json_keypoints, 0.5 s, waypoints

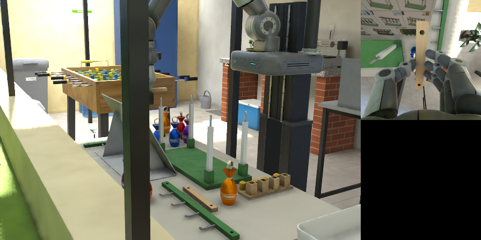R 460 -290 290, 1 -5 -100, -1 -100 5, 18, tips 0 -23 175, 30 19 177, 0 19 177, -30 19 178. Base. Camera 1113 1334 551, -44 -87 -23, -89 45 1
{"arm": {"points": [459.7, -284.8, 409.9, 460.6, -271.5, 289.1, 460.4, -309.5, 290.9], "thumb": [0.0, -22.6, 174.6], "index": [30.3, 18.7, 177.3], "middle": [0.0, 18.7, 177.1], "ring": [-30.3, 18.7, 177.7]}, "base": [0.0, 0.0, 0.000]}

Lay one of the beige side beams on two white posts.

{"arm": {"points": [402.6, -191.4, 452.1, 402.2, -184.9, 331.7, 402.1, -208.0, 332.7], "thumb": [0.0, 0.2, 164.7], "index": [30.3, 6.6, 173.2], "middle": [0.0, 7.8, 173.1], "ring": [-30.3, 6.6, 173.6]}}
